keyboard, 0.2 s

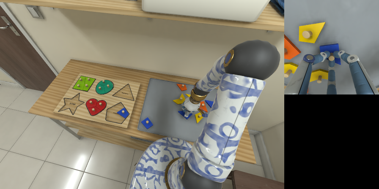R 284 737 373, 0 100 -1, -100 0 -4, 11, tips 0 -14 147, 11 7 147, -12 7 147. Base. Camera 1526, 0 82 57, 100 0 0

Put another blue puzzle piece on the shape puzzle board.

> r1 x11 thumb 0 5 -4 index -7 -5 -5 middle 7 -4 -5
